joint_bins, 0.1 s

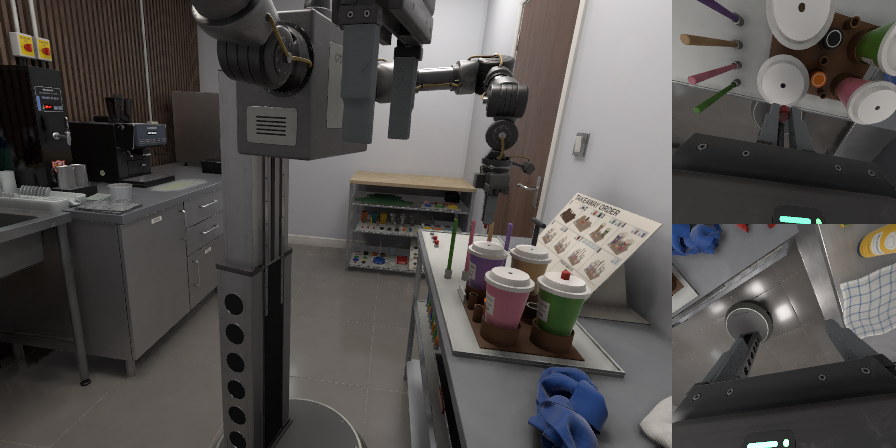R joints -9 125 11 117 -73 30 128, 371 -512 461, 0 0 -100, 0 -100 0, 110. L joints 99 24 -113 112 -69 0 11, 469 175 241, 0 1 -100, 26 -97 -1, 14. Torso joints 902. Base. Camera 462 -822 463, -37 89 -27, 92 39 5

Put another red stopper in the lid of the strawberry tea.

128 128 128 128 128 128 128 255 126 116 130 115 127 131 128 11 128 128 128 128
